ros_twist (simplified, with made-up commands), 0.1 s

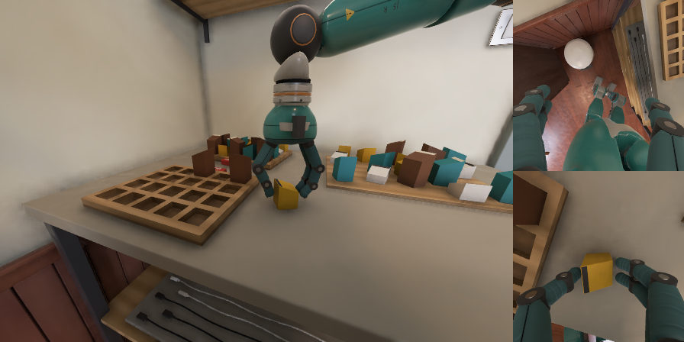R 423 -219 836, 0 0 -100, -30 -95 0, 46, tips 0 -32 145, 12 31 147, -12 31 146. L 300 220 1074, 1 0 -100, 38 -93 0, 126, tips 0 75 145, 12 -74 147, -12 -74 147. Base. Head -26 20. Camera 183 -41 977, 85 -41 -34, -44 -90 0

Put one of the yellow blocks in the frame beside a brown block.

right_twist: {linear: {x: 0.000, y: 0.000, z: 0.000}, angular: {x: 0.00, y: 0.00, z: 0.00}}
right_gripper: {position: 0.044}
right_thumb: {thumb_x: 0.000, thumb_y: 0.021, thumb_z: 0.000}
right_index: {index_x: 0.000, index_y: -0.029, index_z: -0.005}
right_middle: {middle_x: 0.000, middle_y: -0.021, middle_z: 0.000}
left_twist: {linear: {x: 0.000, y: 0.000, z: 0.000}, angular: {x: 0.00, y: 0.00, z: 0.00}}
left_gripper: {position: 0.126}
left_thumb: {thumb_x: 0.000, thumb_y: 0.000, thumb_z: 0.000}
left_index: {index_x: 0.000, index_y: 0.000, index_z: 0.000}
left_middle: {middle_x: 0.000, middle_y: 0.000, middle_z: 0.000}
cmd_vel: {linear: {x: 0.000, y: 0.000}, angular: {z: 0.00}}
head: {pan: 0.00, tilt: 0.00}
